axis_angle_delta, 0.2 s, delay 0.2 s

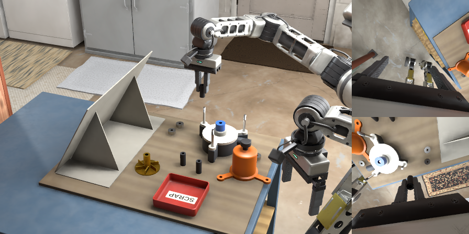R 436 -406 186, 0 1 -100, 71 -71 -1, 16. L 433 213 233, 0 0 -100, 0 -100 0, 110. Base. Camera 949 947 963, -25 -81 -52, -95 30 -1

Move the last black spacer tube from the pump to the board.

right position: -0.4 -2.3 -9.0; rotation: -0.03 0.00 1.00 11.8; gripper: 0.0
left position: 0.0 0.0 0.0
base: 0.0 0.0 0.0
